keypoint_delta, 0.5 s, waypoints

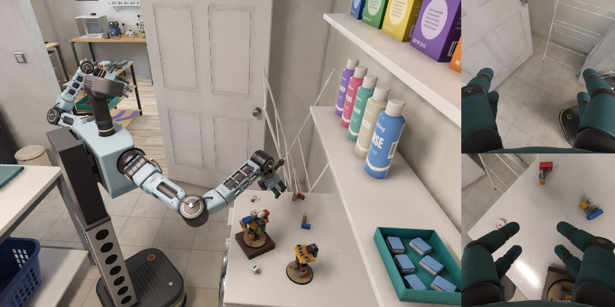R 174 799 955, 29 89 34, 65 7 -76, 47, tips 19 -32 131, 19 32 131, -19 32 131, -19 -32 131. L -584 557 1538, 69 66 30, 38 2 -93, 112, tips 19 66 131, 19 -66 131, -19 -66 131, -19 66 131. Base. Camera 958, -1 54 84, 100 1 0

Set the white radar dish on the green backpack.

R462578637456524458473515461t500500500i500500500m500501500r500500500 L500500501500501499500501499 B500500500
